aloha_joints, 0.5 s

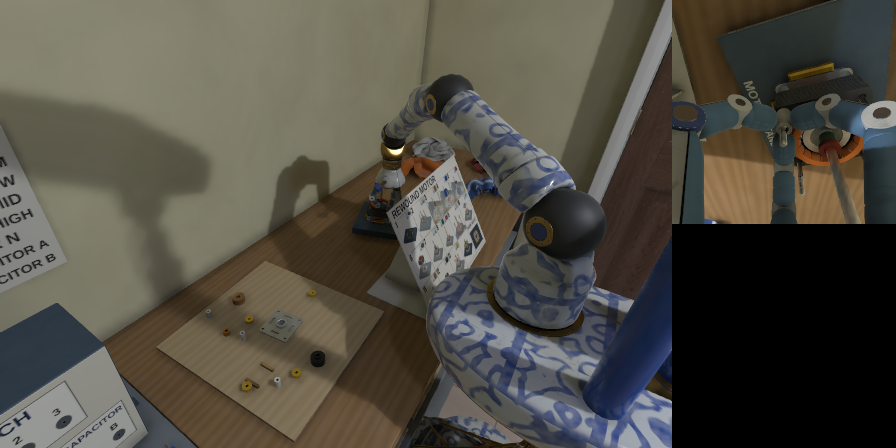R joints 30 62 -11 65 12 53 -17, 540 -350 78, 0 0 -100, 90 -43 0, 13, tips 0 -15 132, 13 7 132, -13 7 132. Torso joints 590. Base. Camera 65 610 681, 49 -69 -53, -82 -58 0
[0.532, 1.088, -0.185, 1.142, 0.203, 0.927, -0.292, 0.09, 0.000, -0.015, 0.132, 0.013, 0.007, 0.132, -0.013, 0.007, 0.132, 0.590, 0.000, 0.000, 0.000]

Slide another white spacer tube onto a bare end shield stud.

[0.531, 1.067, -0.187, 1.148, 0.200, 0.942, -0.291, 0.15, 0.000, -0.019, 0.133, 0.016, 0.009, 0.133, -0.016, 0.009, 0.133, 0.590, 0.000, 0.000, 0.000]
